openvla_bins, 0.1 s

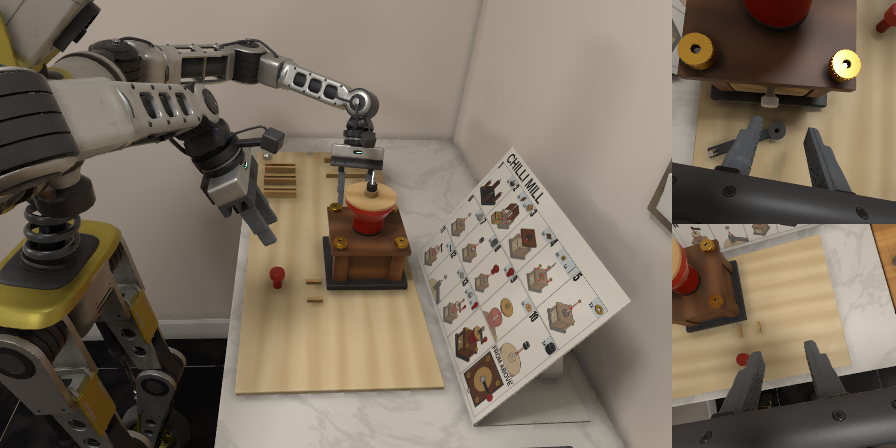R -103 4 783, 41 72 56, 8 59 -81, 42. L 38 -49 1128, -9 99 13, -100 -9 3, 44. Camera 706, 6 -81 -58

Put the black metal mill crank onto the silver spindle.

128 128 128 128 128 128 97 129 130 128 128 128 128 102
